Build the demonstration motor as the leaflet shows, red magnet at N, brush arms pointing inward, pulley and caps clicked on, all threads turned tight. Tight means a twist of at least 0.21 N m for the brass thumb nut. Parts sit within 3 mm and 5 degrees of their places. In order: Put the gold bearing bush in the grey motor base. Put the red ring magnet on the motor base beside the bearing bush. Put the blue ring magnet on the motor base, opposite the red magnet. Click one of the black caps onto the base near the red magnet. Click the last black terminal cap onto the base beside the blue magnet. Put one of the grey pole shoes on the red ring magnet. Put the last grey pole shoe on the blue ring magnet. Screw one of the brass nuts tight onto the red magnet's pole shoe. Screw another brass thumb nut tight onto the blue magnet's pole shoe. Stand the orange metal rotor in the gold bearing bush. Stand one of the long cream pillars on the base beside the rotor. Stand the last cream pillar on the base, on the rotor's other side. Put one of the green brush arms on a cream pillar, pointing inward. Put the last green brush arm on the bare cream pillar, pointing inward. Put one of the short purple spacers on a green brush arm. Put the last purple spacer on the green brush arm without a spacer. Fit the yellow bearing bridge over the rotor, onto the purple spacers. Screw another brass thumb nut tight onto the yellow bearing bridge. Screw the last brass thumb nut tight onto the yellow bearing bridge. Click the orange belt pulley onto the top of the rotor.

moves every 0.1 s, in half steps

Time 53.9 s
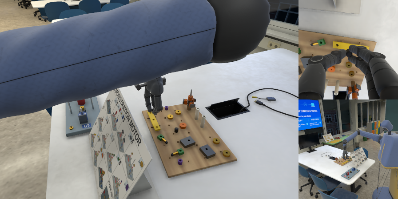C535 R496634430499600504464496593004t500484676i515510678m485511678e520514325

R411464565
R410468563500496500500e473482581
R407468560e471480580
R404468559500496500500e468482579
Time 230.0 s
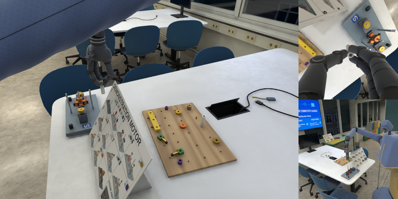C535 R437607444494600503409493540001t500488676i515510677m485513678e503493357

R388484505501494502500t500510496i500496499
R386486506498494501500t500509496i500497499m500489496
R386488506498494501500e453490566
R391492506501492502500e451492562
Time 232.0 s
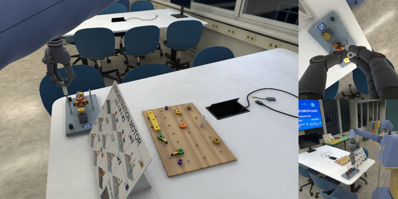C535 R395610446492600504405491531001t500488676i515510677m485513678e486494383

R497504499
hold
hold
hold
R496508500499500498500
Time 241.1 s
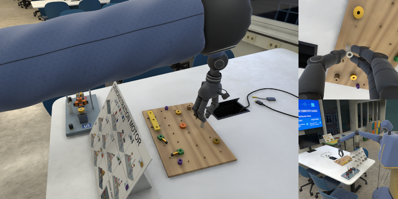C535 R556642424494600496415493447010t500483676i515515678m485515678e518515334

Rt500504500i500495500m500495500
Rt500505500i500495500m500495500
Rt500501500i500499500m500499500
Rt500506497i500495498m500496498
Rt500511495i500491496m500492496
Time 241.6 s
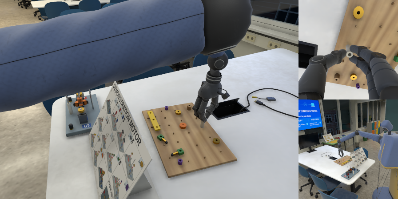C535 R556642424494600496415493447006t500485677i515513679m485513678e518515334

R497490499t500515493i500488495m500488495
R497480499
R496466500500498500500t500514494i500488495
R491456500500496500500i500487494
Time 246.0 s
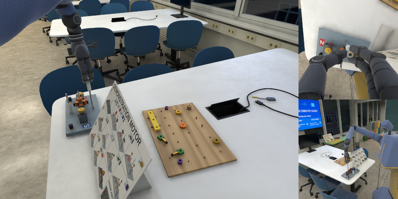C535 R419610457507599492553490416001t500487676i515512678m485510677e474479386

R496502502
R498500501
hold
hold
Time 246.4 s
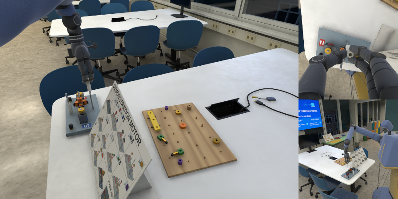C535 R418610458507599492553490416001t500487676i515512678m485510677e474479386

R497508499
R497518499
R497518499
R497510499
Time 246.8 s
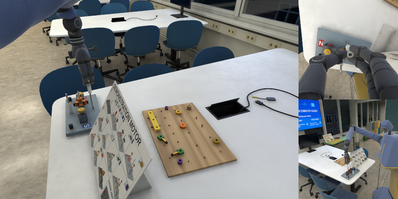C535 R419614458507599492553490416001t500487676i515512678m485510677e475481387

R498502496
hold
R498498501
R497500503
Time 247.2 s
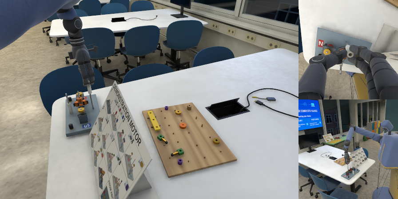C535 R419614458507600492553490416001t500487676i515512678m485510677e475481387

R495500503
R493500499
hold
R498500496
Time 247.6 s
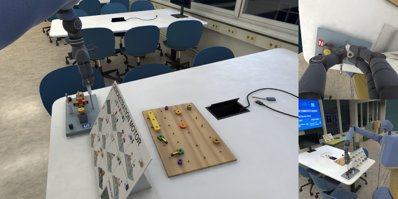C535 R418615458507599492553490416001t500487676i515512678m485510677e474482388

Re500500500
hold
hold
hold
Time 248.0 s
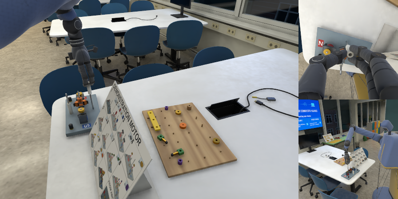C535 R418615457507599492553490416001t500487676i515512678m485510677e474481388

R498512501
R500528500
R499544498
R497550499i500485493m500494498
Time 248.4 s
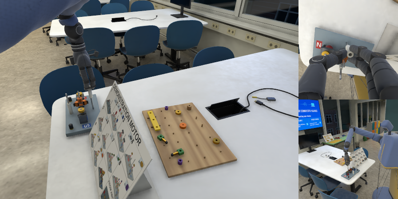C535 R419622457507599492553490416001t500487676i515512678m485510677e475485389

R496556500
R498554501e503536516
R497554499e503536516
R497548499e502536514
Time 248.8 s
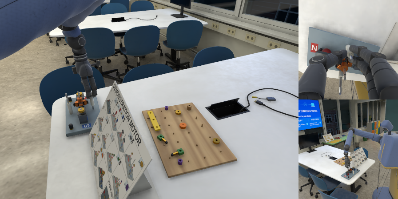C535 R419634458507599492553490416001t500487676i515512678m485510677e475492393

R497540499e503532512
R497528499t500510496i500489495m500495498e503524507
R497514499t500503499i500496499m500498500e503512503
R497506499t500499500i500501500m500501500
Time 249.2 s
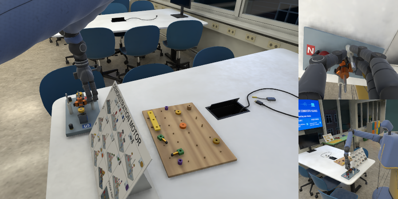C535 R418639457506599492553490416002t500487676i515512678m485510678e475497395

Rt500498500i500502500m500502500
Rt500497500i500503500m500504500
Rt500496500i500504500m500505500
Rt500491500i500510499m500512500
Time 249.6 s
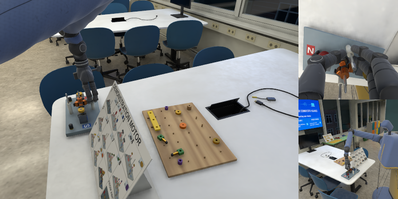C535 R418639458507599492553490416010t500482676i515516678m485514677e475497395

Ri500510499m500513500
Ri500508500
R497494499i500502501m500503501
R497478499m500499501
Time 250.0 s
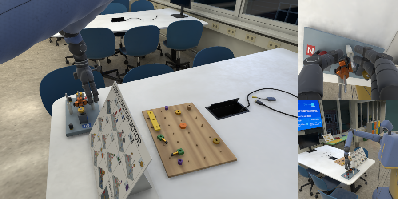C535 R418639457507599492553490416026t500476676i515525678m485525678e475497395

R497458499500502500500i500498500
R499436498500506500500
R506422499500514500500
R532416498501534502500
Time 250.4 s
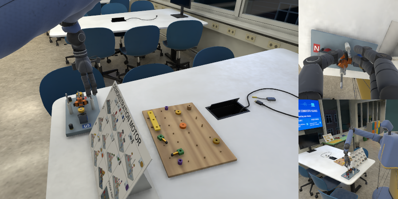C535 R420626457506600492546491412025t500476676i515523678m485523678e476490391

R560420497501552502500e540472444
R584432492501560502500
R594448485501558502500t500497501i500503500m500503500
R601462480500558500500
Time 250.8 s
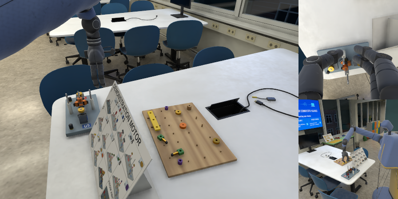C535 R438613455501600492506492400027t500474677i515524678m485524678e487486377

R605470474500556500500t500497500e555506428
R601480467500554500500e554510427
R602486460502554499500e554514425
R599492452501554497500
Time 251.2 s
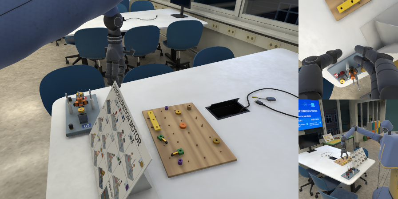C535 R460610448498600493467493406031t500472676i515526678m485526678e499487361

R597496449501554497500
R595502443502554499500
R591508439502552499500e547528415
R585514432499552498500e542528415
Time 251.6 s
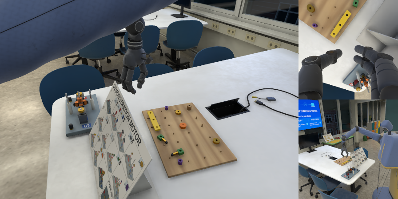C535 R480611436496600495434494426031t500472676i515526678m485526678e510492342

R578518431499552498500e538528414
R576526426501554497500
R571532424501554497500
R563544422501554497500
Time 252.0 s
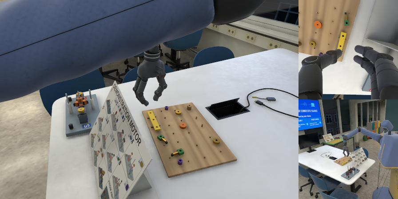C535 R496618420495600497410495457031t500472676i515526678m485526678e517499323

R555554424501556497500e527550419
R545566431499556498500e523552430
R535574442500552500500e518552443
R524576456501546497500e514548458
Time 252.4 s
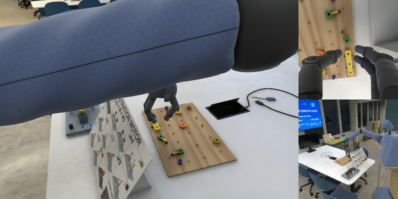C535 R505632407495600499400495495031t500472676i515526678m485526678e522510307

R513568472501538497500
R502554486501526497500
R499540494500516500500
R497520499500508500500
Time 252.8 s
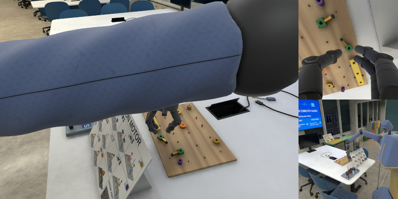C535 R506644404496600500401496512031t500472676i515526678m485526678e524517305

hold
R497496499
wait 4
R498496501
hold
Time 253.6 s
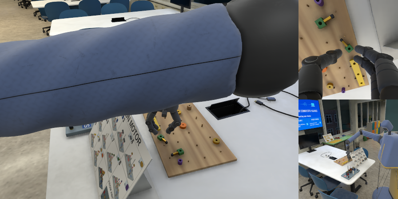C535 R506644404496600500401496513031t500472676i515526678m485526678e524517305

hold
hold
R497510499
R499524498
R499534498
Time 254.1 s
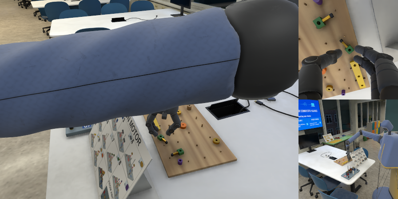C535 R507647404496600500401496513031t500472676i515526678m485526678e524518306

R497534499t500504500i500496500m500495500
R497528499t500511500i500488500m500487500e502514508
R497518499t500511500i500488500e501508506
Rt500502499i500498499m500497499e500504504
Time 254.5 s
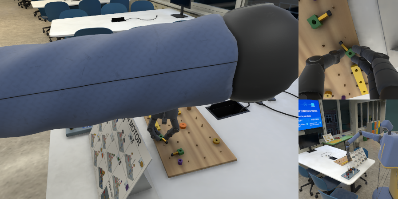C535 R507652404496600500401496513016t500480677i515518679m485518679e524521307

Rt500507497i500495497m500495497
Rt500514494i500490495m500489495
R497502499t500518493i500486495m500486495
Rm500487495
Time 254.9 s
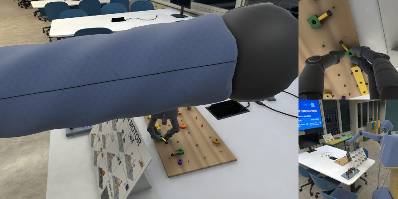C535 R507653404497600500401497513014t500481675i515518677m485517678e524520307

hold
R495498498t500517493
R495490498
R496478500
R495462504500496500500
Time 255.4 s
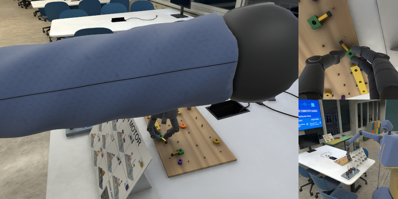C535 R506651404496600500401496513013t500481675i515518677m485517678e524520307

R492450512500490500500
R485440529500482500500
R475436547500476500500e490462540
R466436566500470500500
